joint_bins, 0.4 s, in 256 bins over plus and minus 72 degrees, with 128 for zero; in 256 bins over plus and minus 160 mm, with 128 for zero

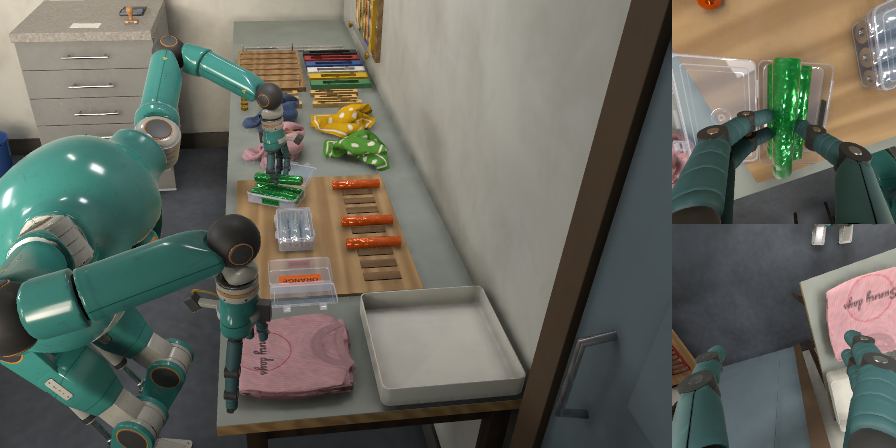R joints 152 98 -103 101 -69 99 122, 475 -380 221, 0 0 -100, 0 100 0, 126, tips 0 -75 146, 12 74 147, -12 74 147. L joints 101 134 -83 127 -74 68 -84, 339 469 78, 8 -3 -100, -18 -98 2, 22, tips 0 20 145, 12 -20 146, -12 -19 146. Torso joints 326. Base. Camera 695 -1035 933, -10 83 -55, 99 14 2

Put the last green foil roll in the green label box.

128 128 128 128 128 128 128 255 128 128 128 128 128 128 128 128 128 128 128 128 130 128 128 129 16 128 128 128 128 128 128 128 128 128 128 128 128 128
